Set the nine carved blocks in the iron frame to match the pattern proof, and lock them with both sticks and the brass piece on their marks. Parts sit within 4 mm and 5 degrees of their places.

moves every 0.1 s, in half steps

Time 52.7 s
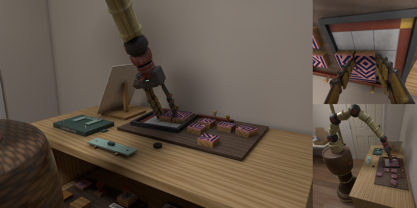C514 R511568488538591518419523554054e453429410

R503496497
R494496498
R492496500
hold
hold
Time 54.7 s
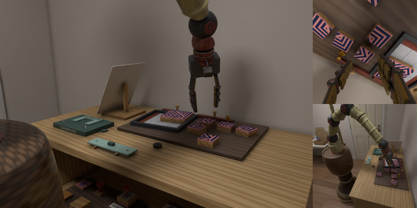C514 R543555467512593535401512501061e479421390

R569498455498464506500
R567500454498464506500
R567500454498464506500
R568502457496464505500
R568504459496464505500
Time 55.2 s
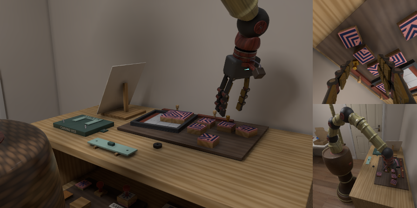C514 R564556454491594534407505464061e495433385

R566508458496466505500
R561512459497466503500
R544516471498474501500
R521520485498484501500
R503514497
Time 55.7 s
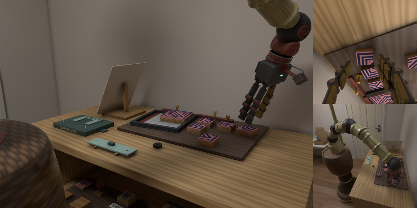C514 R578560446479594528420499440061e508449383

hold
R496496501501500498500
R498496499
hold
R495506505
